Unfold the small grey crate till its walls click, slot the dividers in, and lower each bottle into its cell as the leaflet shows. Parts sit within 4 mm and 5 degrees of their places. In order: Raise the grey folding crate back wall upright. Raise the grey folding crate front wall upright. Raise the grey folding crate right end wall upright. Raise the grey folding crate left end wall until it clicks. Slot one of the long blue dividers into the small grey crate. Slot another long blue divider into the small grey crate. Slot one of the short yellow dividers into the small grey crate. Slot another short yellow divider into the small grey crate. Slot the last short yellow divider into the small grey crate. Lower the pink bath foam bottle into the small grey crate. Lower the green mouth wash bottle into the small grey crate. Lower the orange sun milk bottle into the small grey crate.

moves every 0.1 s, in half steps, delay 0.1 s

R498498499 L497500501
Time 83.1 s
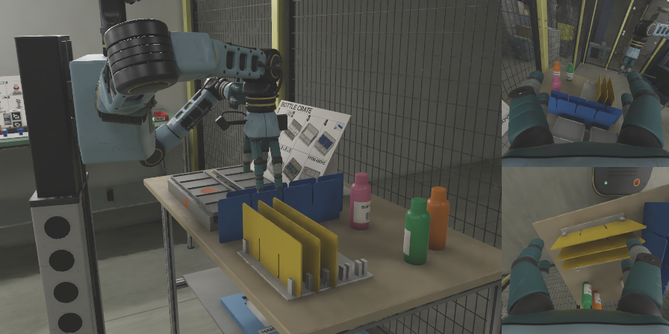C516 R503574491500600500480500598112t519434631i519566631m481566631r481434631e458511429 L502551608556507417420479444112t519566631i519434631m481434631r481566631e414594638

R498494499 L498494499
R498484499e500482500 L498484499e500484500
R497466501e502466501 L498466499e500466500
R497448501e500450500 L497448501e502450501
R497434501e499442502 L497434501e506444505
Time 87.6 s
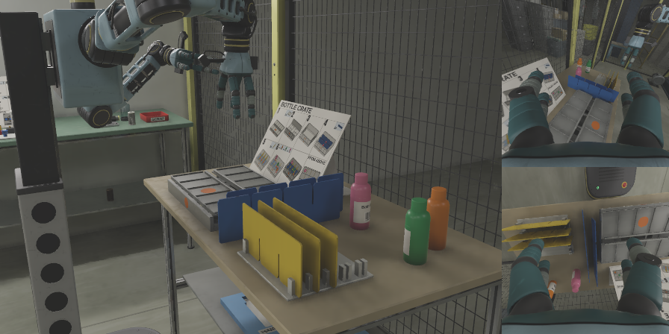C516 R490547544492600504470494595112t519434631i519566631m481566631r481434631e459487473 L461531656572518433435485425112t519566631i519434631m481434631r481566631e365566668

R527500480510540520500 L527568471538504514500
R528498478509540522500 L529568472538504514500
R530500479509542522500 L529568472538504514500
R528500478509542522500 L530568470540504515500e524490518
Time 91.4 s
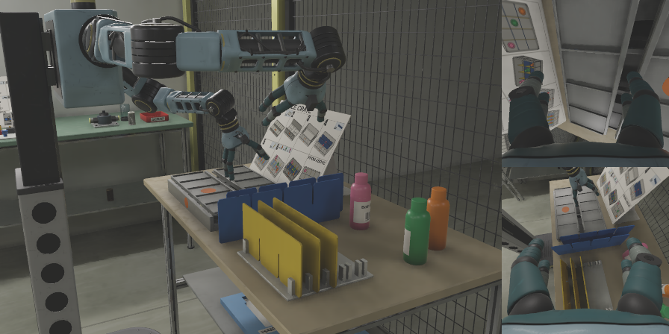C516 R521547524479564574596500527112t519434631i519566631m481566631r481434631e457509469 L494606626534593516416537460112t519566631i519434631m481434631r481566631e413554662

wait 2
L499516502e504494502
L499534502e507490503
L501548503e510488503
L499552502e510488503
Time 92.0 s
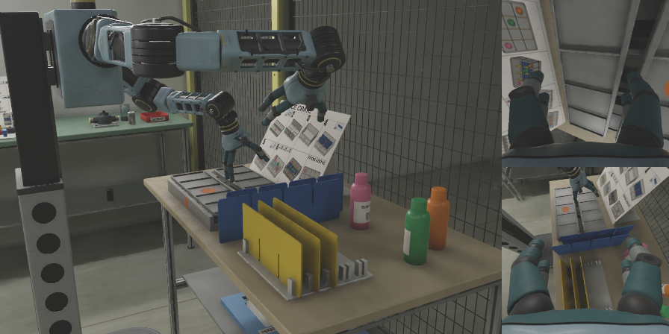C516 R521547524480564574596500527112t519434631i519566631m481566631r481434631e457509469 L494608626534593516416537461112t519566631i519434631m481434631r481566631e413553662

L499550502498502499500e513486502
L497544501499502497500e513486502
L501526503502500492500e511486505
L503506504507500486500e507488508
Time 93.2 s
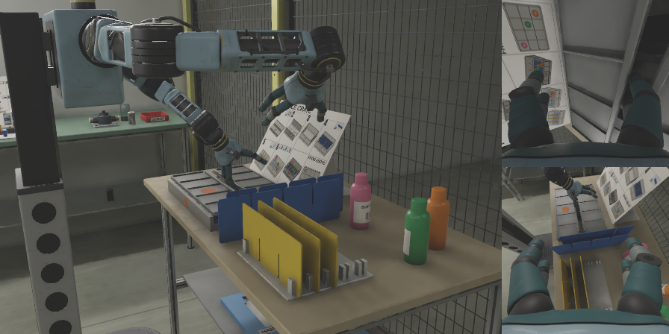C516 R521547524479564574596500527112t519434631i519566631m481566631r481434631e457509469 L494613626558577527431564467112t519567631i519434631m481434631r481567631e419543668

L493454505514500471500t500498501r500498501e558410477
L505440509510500480500e535432488
L517428515r500496501
L532420520503498499500t500496501
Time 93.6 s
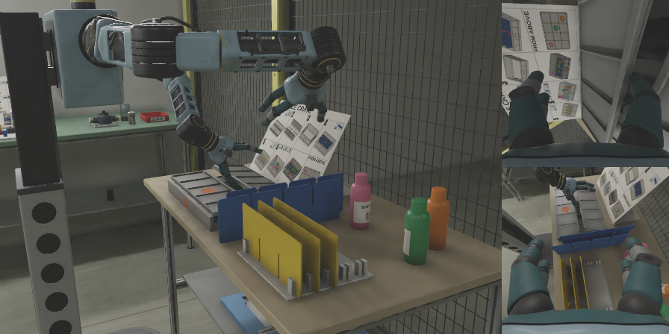C516 R521547523479564574596500527112t519434631i519566631m481566631r481434631e457509469 L493604625572562532444579474112t519568630i519434631m481434631r481569630e429525666

L545422526499498506500r500495502
L555426529497498510500t500496501
L563432530495500511500r500496502
L567438532495500511500t500498501
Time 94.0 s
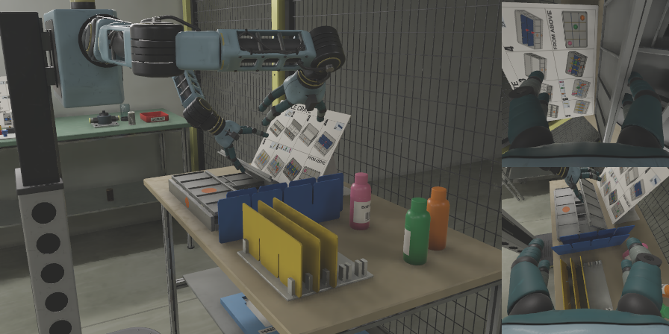C516 R521547524479564574596500527112t519434631i519566631m481566631r481434631e457509469 L500592629569565532441576473112t519565631i519434631m481434631r481566631e429516669

L570444534495500511500
L570456534495500511500
L563474530496500509500t500500501
L554490526495500506500r500499500
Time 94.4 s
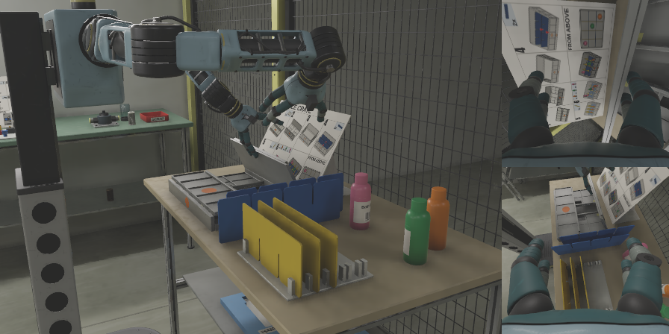C516 R521547524480564574596500527112t519434631i519566631m481566631r481434631e457509469 L512584635564570530436571471112t519564632i519434631m481434631r481565632e430512669

L542506523496500505500
L533510518496500503500t500501499
L517492510r500501500
L497464501499500502500
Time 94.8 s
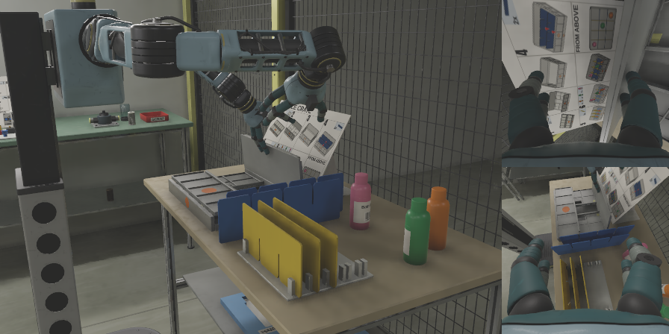C516 R521547524480564574596500527112t519434631i519566631m481566631r481434631e457509469 L520585638562573529434568469112t519565632i519434631m481434631r481564632e431513667

L477434493497500505500
L460420485495500511500r500501500
L452436479490500522500
L447460477484500532500
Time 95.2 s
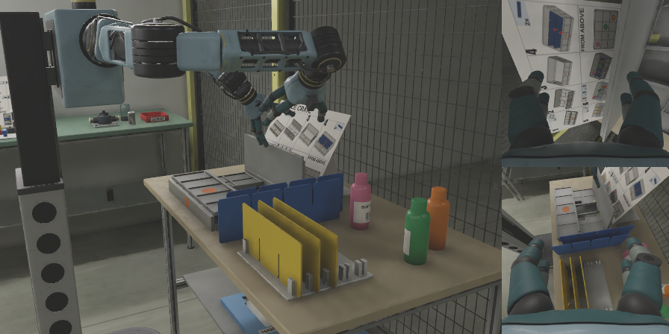C516 R521547524479564574596500527112t519434631i519566631m481566631r481434631e457509469 L516575637560576527432565468112t519566631i519434631m481434631r481566632e429506670

L443482475481500540500
L443492475482500542500
L441498474481500544500
L441498474481500544500
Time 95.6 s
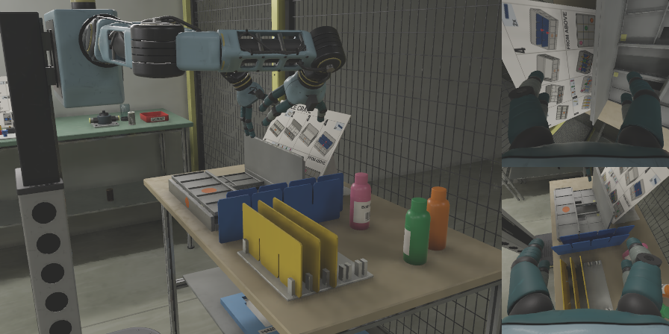C516 R521547524479564574596500527112t519434631i519566631m481566631r481434631e457509469 L507572633542589519420546462112t519566631i519434631m481434631r481566632e429503672

L441498474479500543500
L441498474479500543500
L443498475479500543500
L441500474479500543500
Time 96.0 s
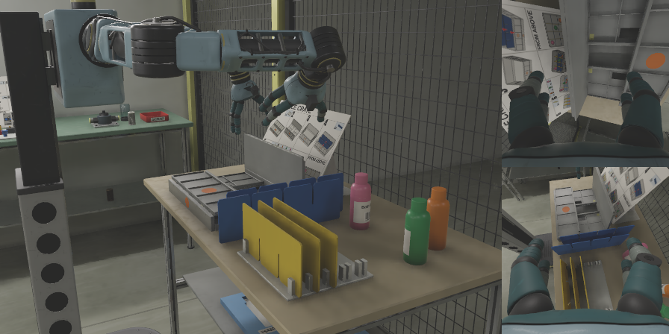C516 R521547524479564574596500527112t519434631i519566631m481566631r481434631e457509469 L498572628519598509411521459112t519566631i519434631m481434631r481566632e429504671

L441502474479500543500
L441506474478500545500
L442518477478500545500
L443534475479500543500
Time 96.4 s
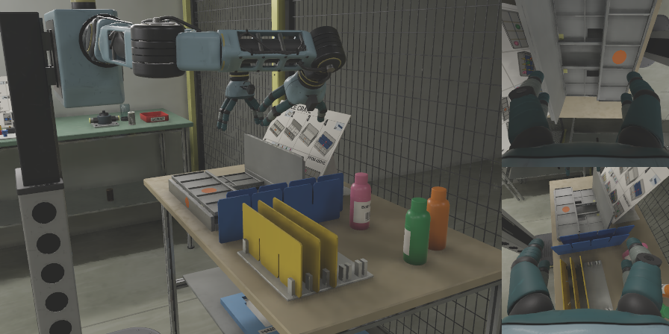C516 R521547524480564574596500527112t519434631i519566631m481566631r481434631e457509469 L488572623495600497410494458112t519566631i519434631m481434631r481566632e430508670

L444562478480500541500
L449588477482500538500
L458610482485500531500
L469622487490500522500
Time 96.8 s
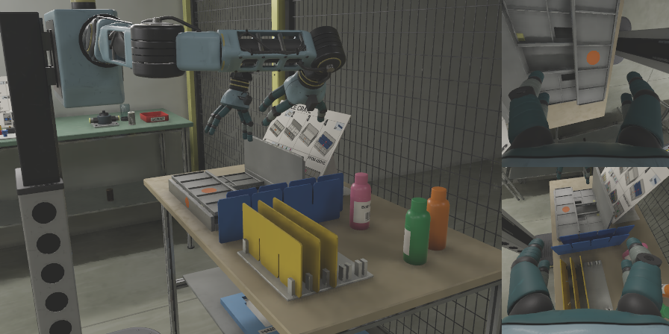C516 R521547524480564574596500527112t519434631i519566631m481566631r481434631e457509469 L479583619471595486414468460112t519566631i519434631m481434631r481566632e431518666

L479620492494500513500
L487612496
L491594500499500502500
L495572502
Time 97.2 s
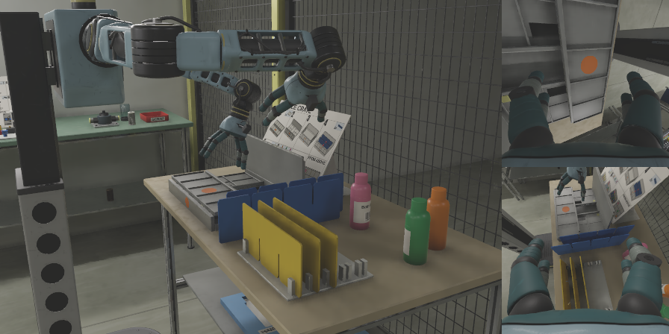C516 R522547524480564574596500527112t519434631i519566631m481566631r481434631e457509469 L476601618463591482417459461112t519566631i519434631m481434631r481566632e431526661

L496544503
L497520501
hold
hold
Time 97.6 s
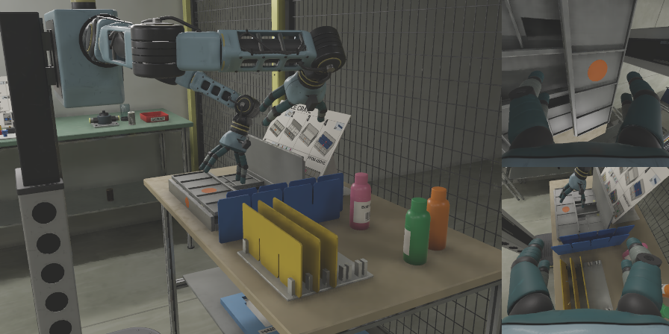C516 R521547524480564574596500527112t519434631i519566631m481566631r481434631e457509469 L476610618463591482417459461112t519566631i519434631m481434631r481566632e431531657

hold
L498514504t500494500i500506500m500506500r500494499
L500532504t500488500i500512500m500512500r500488499
L498546504503500499500t500488500i500512500m500512500
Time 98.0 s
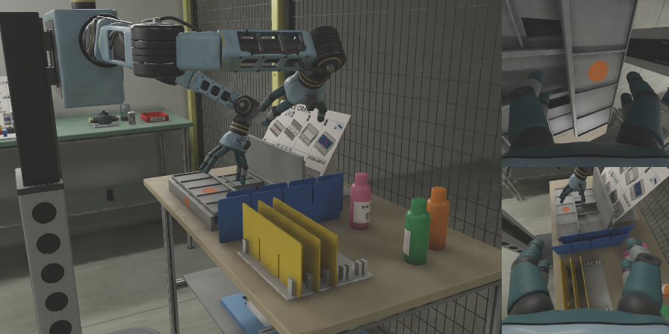C516 R521547524479564574596500527112t519434631i519566631m481566631r481434631e457509469 L476611618463591482417459461109t519562631i519437631m481437631r481563632e431532656

L497548501t500489500i500511500m500511500r500489500
L496546500t500489500i500511500m500511500r500488500
L492540498t500489500i500511500m500511500r500488500
L478526491t500489500i500511500m500511500r500488500
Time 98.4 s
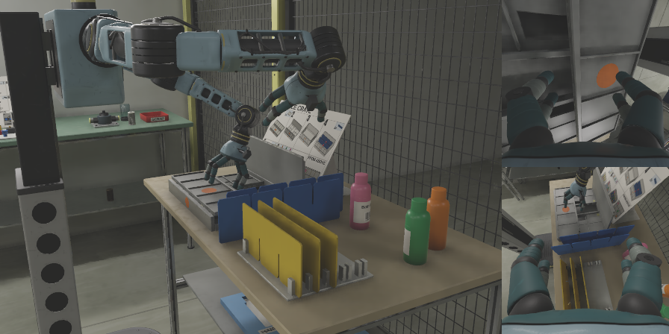C516 R522547524480564574596500527112t519434631i519566631m481566631r481434631e457509469 L476620618463592483417460461079t519546631i519452631m481452631r481548631e431536651

L463508484t500495500i500511500m500511500r500489500
L463482484502500492500t500495500i500504500m500504500r500495500
L471460491507500486500t500496500i500504500m500504500r500496500
L475436492511500477500i500504499m500504499r500495499
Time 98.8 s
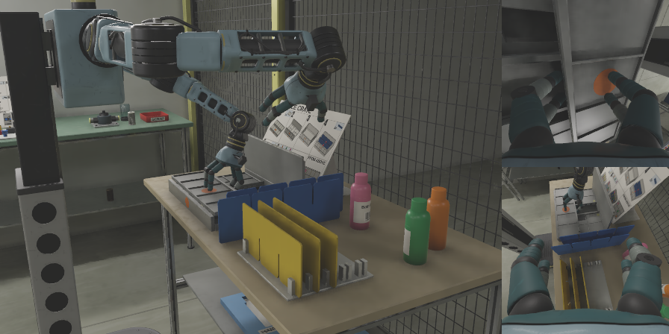C516 R521547524479564574596500527112t519434631i519566631m481566631r481434631e457509469 L471621616466593484416462461061t519538631i519461631m481461631r481538631e429535658

L469422487514500471500t500490499i500517498m500517498r500484498
L456416481514500467500t500483497i500529494m500529494r500473494
L441416474514500467500t500502500i500501500m500501500r500504501
L430424471514500467500i500492501r500512502e490438544
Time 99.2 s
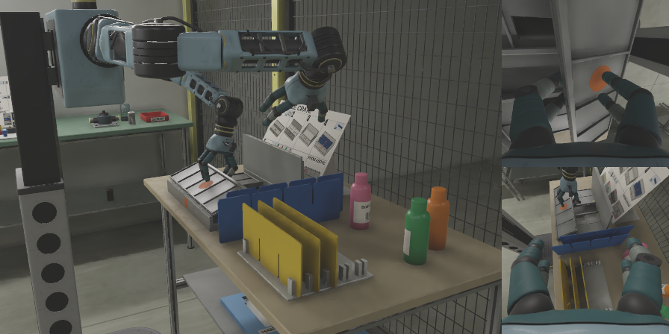C516 R522547524479564574596500527112t519434631i519566631m481566631r481434631e457509469 L467608614483598492411481458032t519525630i519476629m481476629r481520629e427524671

L425432466516500468500i500485502m500485502e495444529
L422444464516500468500i500490500m500490500e504452511
L420456464516500468500i500494500m500494500
L423476465514500471500
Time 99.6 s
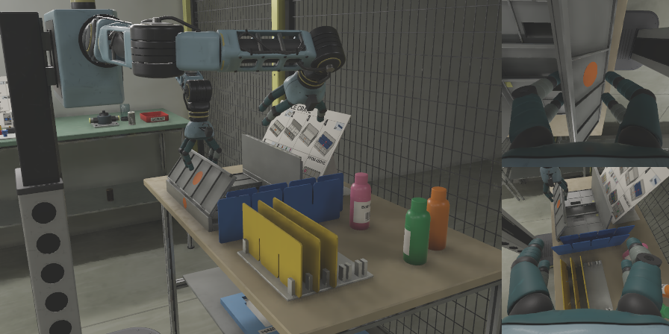C516 R521547524479564574596500527112t519434631i519566631m481566631r481434631e457510469 L456598609503600501410503457058t519535631i519461631m481461631r481534631e426516674

L432494470511500477500i500501500m500500501
L445510476509500482500m500502500
L458514482507500486500i500503500m500504500
L476494491i500504500m500504500
